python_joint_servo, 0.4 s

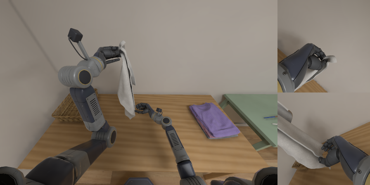R joints 12 12 -22 77 81 -36 3, 560 13 1049, 13 97 -21, 99 -13 0, 30, tips 15 24 124, 21 68 125, 4 69 125, -12 70 122, -28 72 110. L joints -12 53 8 115 10 -80 81, 568 85 1470, 58 -81 -3, -81 -58 0, 0, tips 14 -46 121, 20 -61 125, 4 -61 125, -12 -57 122, -28 -58 109. Torso joints 747. Base. Head 0 42. Camera 118 0 1615, 74 0 -67, 0 -100 0
right.servo_j([0.204, 0.208, -0.380, 1.344, 1.406, -0.623, 0.045])
right.gripper.move(0.030)
right.move_thumb(0.015, 0.024, 0.124)
right.move_index(0.021, 0.068, 0.125)
right.move_middle(0.004, 0.069, 0.125)
right.move_ring(-0.012, 0.070, 0.122)
right.move_little(-0.028, 0.072, 0.110)
left.servo_j([-0.207, 0.918, 0.137, 2.004, 0.178, -1.397, 1.406])
left.gripper.move(0.000)
left.move_thumb(0.014, -0.046, 0.121)
left.move_index(0.020, -0.061, 0.125)
left.move_middle(0.004, -0.061, 0.125)
left.move_ring(-0.012, -0.057, 0.122)
left.move_little(-0.028, -0.058, 0.109)
torso.move(0.747)
base.move(0.000, 0.000, 0.000)
head.move(0.001, 0.732)

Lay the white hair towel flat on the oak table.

right.servo_j([0.206, 0.208, -0.376, 1.340, 1.421, -0.629, 0.037])
right.gripper.move(0.042)
right.move_thumb(0.015, 0.019, 0.124)
right.move_index(0.021, 0.075, 0.125)
right.move_middle(0.004, 0.075, 0.125)
right.move_ring(-0.013, 0.076, 0.122)
right.move_little(-0.028, 0.078, 0.110)
left.move_thumb(0.019, -0.071, 0.107)
left.move_index(0.020, -0.043, 0.118)
left.move_middle(0.004, -0.052, 0.121)
left.move_ring(-0.012, -0.056, 0.121)
head.move(0.001, 0.735)
